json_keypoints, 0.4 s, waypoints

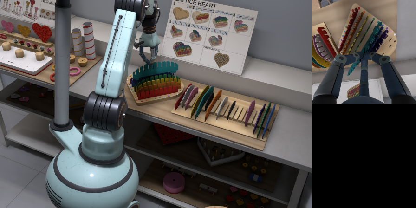R 407 322 943, -4 -9 -100, 32 94 -9, 1, tips 0 -11 146, 6 5 145, -6 5 145. Base. Camera -546 -913 1906, 49 62 -61, 78 -62 0
{"arm": {"points": [411.6, 332.6, 1062.2, 404.0, 312.3, 943.7, 410.9, 332.3, 941.7], "thumb": [0.0, -10.6, 145.9], "index": [5.8, 4.5, 145.4], "middle": [-6.3, 4.7, 145.2]}, "base": [0.0, 0.0, 0.000]}

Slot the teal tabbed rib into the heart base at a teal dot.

{"arm": {"points": [410.8, 333.6, 1016.8, 403.7, 314.9, 898.1, 410.2, 333.7, 896.4], "thumb": [0.0, -0.3, 140.7], "index": [-4.8, -2.6, 138.3], "middle": [3.7, -2.5, 138.4]}, "base": [-0.1, 0.0, 0.000]}
